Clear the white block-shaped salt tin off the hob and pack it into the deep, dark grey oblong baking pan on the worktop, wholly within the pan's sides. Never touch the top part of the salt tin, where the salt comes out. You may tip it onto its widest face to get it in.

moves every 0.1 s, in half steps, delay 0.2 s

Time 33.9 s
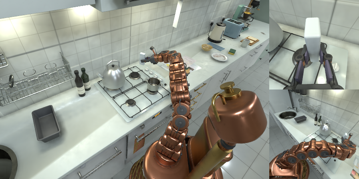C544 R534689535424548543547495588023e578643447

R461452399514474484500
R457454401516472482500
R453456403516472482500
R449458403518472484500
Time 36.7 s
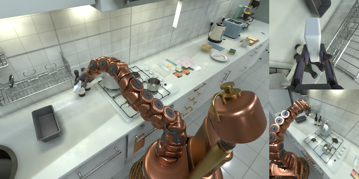C544 R421672429434575507425434497023e506636388

R445526473512486500500e483522534
R449522477510488500500e481518530
R447526475510490500500e471522521
R441532470512490502500e460530515
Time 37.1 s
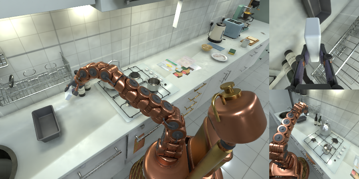C544 R408678422434575507425436483023e503641395

R433536464514488502500
R427544460514488502500
R423552454514488500500
R427556450514488500500
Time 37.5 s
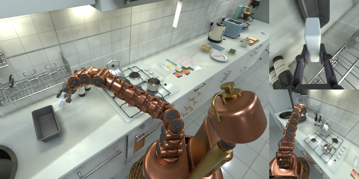C544 R395686415434575508427438471023e493648396

R435554452514490502500
R451540463510494502500
R465528473508496500500
R480518485
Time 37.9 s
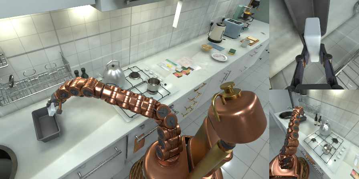C544 R381697405433574509430442459023e481656392

hold
hold
hold
hold
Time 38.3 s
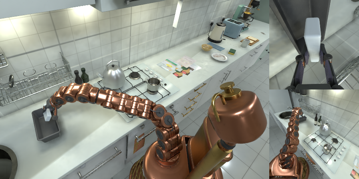C544 R377701402433574510430443457023e479658390

hold
hold
R502498502
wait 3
R492500494
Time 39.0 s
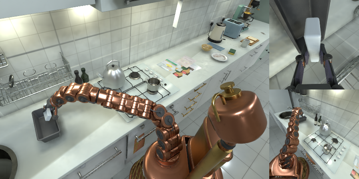C544 R378701403433574510430443457023e479658390

R482506488
R470524483502500498500
R465544479502500496500
R468564481502500496500
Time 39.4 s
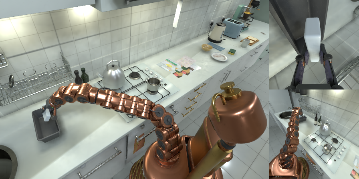C544 R375702401433574510430443457023e475660390

R480572485
R490568492
R494552496
R500538498
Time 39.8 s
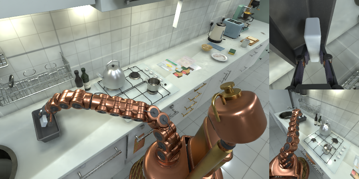C544 R369715398435575511429445456023e470667387

R500528500e496504492
R500518500e494494488
R500514498e494494488
hold
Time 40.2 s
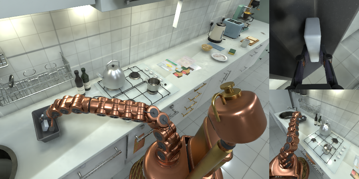C544 R368723397435575511429445456023e469669385

hold
hold
R500502500502500498510
R500502500502500498508
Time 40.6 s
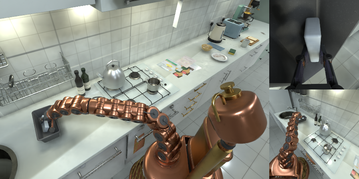C544 R368724397435575511429445456023e469668385

R500502500500500500500
hold
R502494502
R504488504
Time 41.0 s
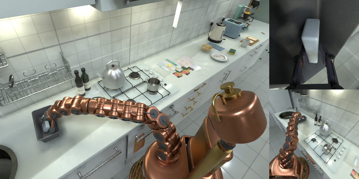C544 R368724397435575511429445456032e468669384

R508482506
R510478506
R512470508
R516460508
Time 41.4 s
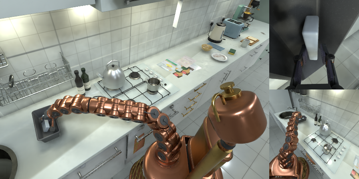C544 R370721398435575511429445456032e470666385

R522446511
R530430513
R536418515500500500521
R538408511500500500500
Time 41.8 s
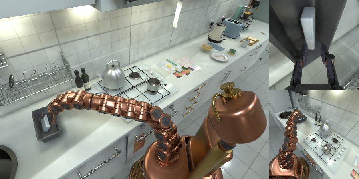C544 R376708401435575511429445456032e475659385

R534414507500500498540
R530428503500500498540
R522444499500500500539
R514464498
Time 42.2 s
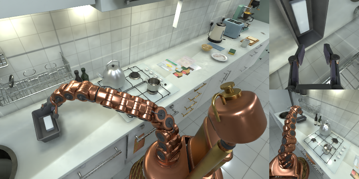C544 R382691402435575512429445456061e482647384

R508482498
hold
hold
hold
